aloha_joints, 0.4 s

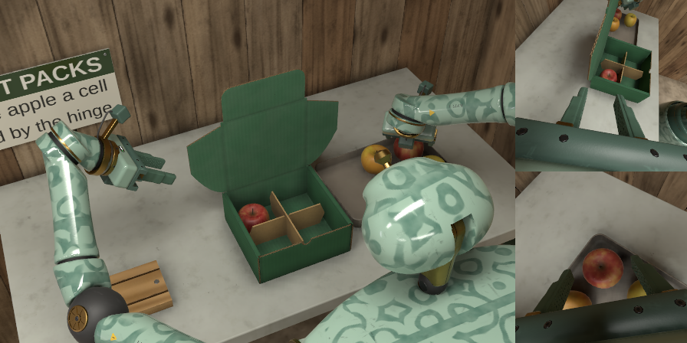R joints 125 38 -130 88 -134 77 77, 675 -354 75, 45 -40 -80, -66 -75 1, 86. L joints 89 37 -37 64 -117 119 -96, 643 232 231, 9 -77 -64, -99 -12 0, 40. Torso joints 203. Base. Camera -267 382 1070, 68 -26 -69, -39 -92 -4
[1.554, 0.653, -0.650, 1.119, -2.043, 2.080, -1.674, 0.37, 2.188, 0.669, -2.266, 1.534, -2.340, 1.351, 1.339, 0.78, 0.203, 0.000, 0.000, 0.000]

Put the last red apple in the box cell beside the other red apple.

[1.554, 0.654, -0.650, 1.119, -2.042, 2.080, -1.674, 0.37, 2.102, 0.657, -2.257, 1.477, -2.370, 1.294, 1.375, 0.66, 0.203, 0.000, 0.000, 0.000]
